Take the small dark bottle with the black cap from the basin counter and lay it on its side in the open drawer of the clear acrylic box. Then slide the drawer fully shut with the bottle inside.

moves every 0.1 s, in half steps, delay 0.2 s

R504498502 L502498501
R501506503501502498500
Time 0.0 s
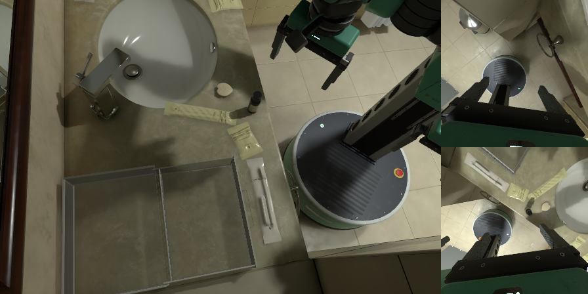C568 R552629342500600500417500556110e531614423 L624653303500600500417500555110e676619230

R500516504503506495494
R498530508507512488500
R496544512510518481495
R495550513512522477500
R494550515513524475497
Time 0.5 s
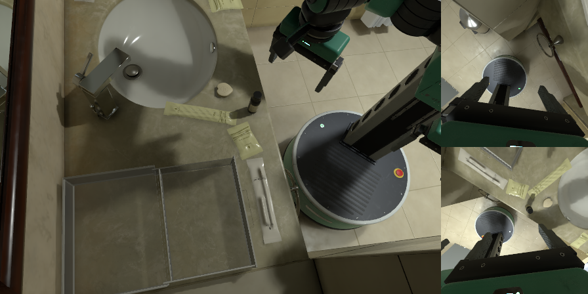C568 R551636343510599505422505563099e532616426 L624653303500600500417500555110e676619230

R494546515514524474500
R492542514514524474496
R493540512513524475500
R492540514514524474497
R492536514514524474500
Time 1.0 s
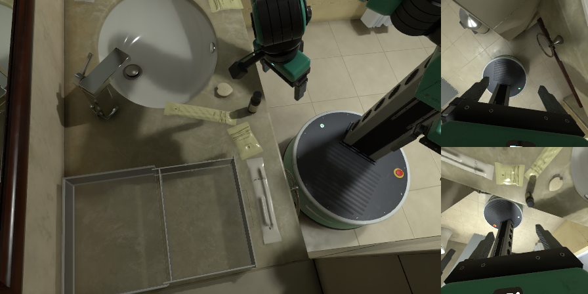C568 R548649347536592512442512580092e535618431 L624653303500600500417500555110e676619230

R491536513513524475496
R491534513513524475500
R489532512514524474497
R489530512514524474500
R489530512513524475497
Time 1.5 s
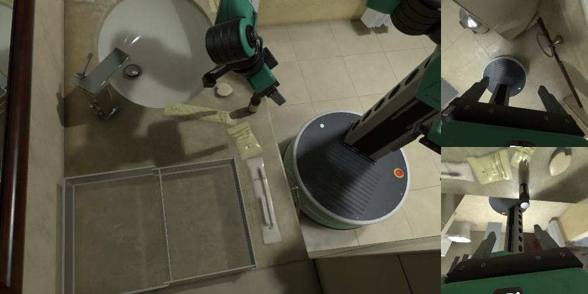C568 R544660351564576513468512594082e536619433 L624653303500600500417500555110e676619230

R489528512513524475500
R487526511514524474497
R487526511513524475500
R487524511512522477500
R491516509510516482500
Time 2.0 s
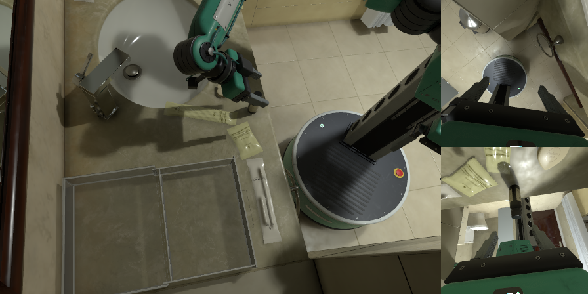C568 R540668354582557504492504600076e536620434 L624653303500600500417500555110e676619230

R495510504506510489500
R499504502503506495500
hold
R502498501
hold
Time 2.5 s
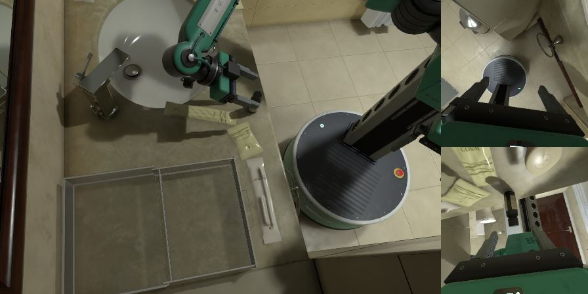C568 R539671355587550500500500600076e536621433 L624653303500600500417500555110e676619230

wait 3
R504496500
hold
R504496502
hold
hold
R507510499
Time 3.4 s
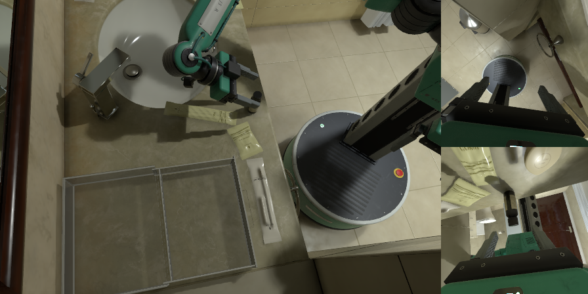C568 R539670355587550500500500600076e536621434 L624653303500600500417500555110e676619230

R509524500
R513540500
R515550501
R513550500
R509542500
